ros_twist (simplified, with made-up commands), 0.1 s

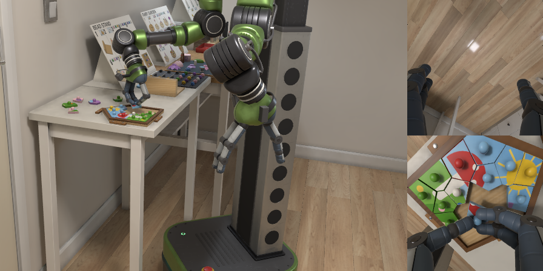R 359 -134 40, -2 5 -100, 41 -91 -5, 2, tips 0 -10 129, 12 10 131, -12 8 130. L 341 703 171, 0 0 -100, -100 0 0, 126, tips 0 75 145, 12 -74 147, -12 -74 147. Base. Camera 831 1563 589, -38 -86 -35, -92 38 6

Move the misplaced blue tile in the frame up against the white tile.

right_twist: {linear: {x: 0.066, y: 0.028, z: -0.046}, angular: {x: 0.00, y: 0.00, z: 0.00}}
right_gripper: {position: 0.000}
right_thumb: {thumb_x: 0.000, thumb_y: 0.000, thumb_z: 0.000}
right_index: {index_x: 0.000, index_y: 0.000, index_z: 0.000}
right_middle: {middle_x: 0.000, middle_y: 0.000, middle_z: 0.000}
left_twist: {linear: {x: 0.000, y: 0.000, z: 0.000}, angular: {x: 0.00, y: 0.00, z: 0.00}}
left_gripper: {position: 0.126}
left_thumb: {thumb_x: 0.000, thumb_y: 0.000, thumb_z: 0.000}
left_index: {index_x: 0.000, index_y: 0.000, index_z: 0.000}
left_middle: {middle_x: 0.000, middle_y: 0.000, middle_z: 0.000}
cmd_vel: {linear: {x: 0.000, y: 0.000}, angular: {z: 0.00}}
